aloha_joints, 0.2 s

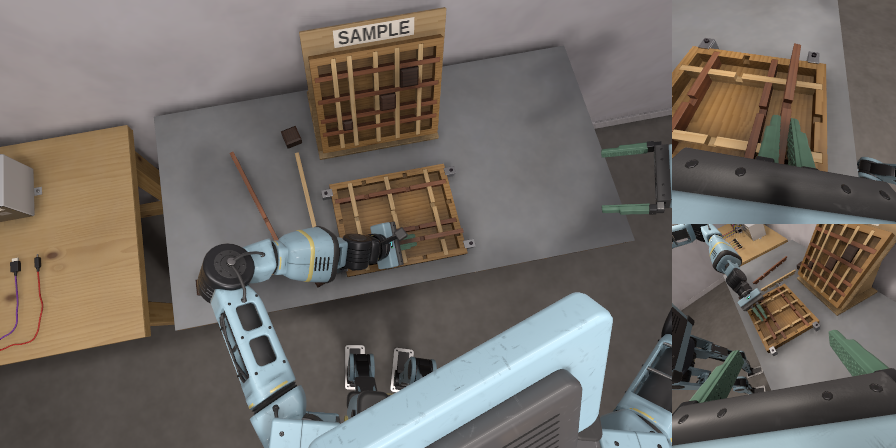R joints 78 46 -30 69 -69 102 -57, 531 -314 350, 5 82 -58, 100 -9 -3, 110. L joints 92 37 -117 108 -140 13 27, 439 26 53, 29 -72 -63, -96 -26 -14, 11. Torso joints 508. Base. Camera 231 212 1113, 22 2 -98, 7 -100 0
[1.602, 0.644, -2.047, 1.881, -2.444, 0.227, 0.464, 0.10, 1.362, 0.799, -0.529, 1.198, -1.206, 1.775, -0.997, 1.00, 0.508, 0.000, 0.000, 0.000]

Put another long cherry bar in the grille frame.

[1.625, 0.613, -2.083, 1.867, -2.414, 0.255, 0.457, 0.00, 1.362, 0.799, -0.529, 1.200, -1.206, 1.774, -0.995, 1.00, 0.508, 0.000, 0.000, 0.000]
